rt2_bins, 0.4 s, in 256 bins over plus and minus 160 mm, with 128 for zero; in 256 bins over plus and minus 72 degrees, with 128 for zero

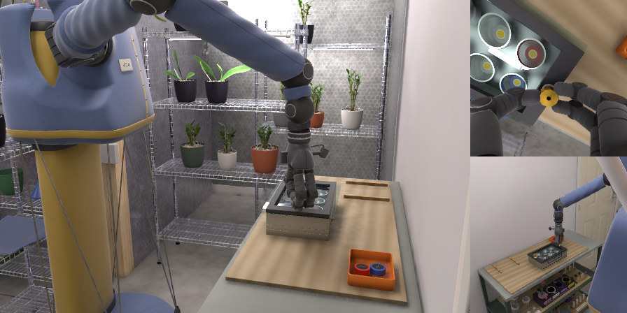R 785 -356 108, 0 -1 -100, 42 -91 1, 16, tips 0 -23 158, 15 16 160, -15 16 159. Base. Camera 870 -1510 551, -21 94 -26, 98 22 -1

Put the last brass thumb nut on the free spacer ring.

0 128 128 128 128 128 54 252 128 128 128 128 128 128 128 128 128 128 128 128
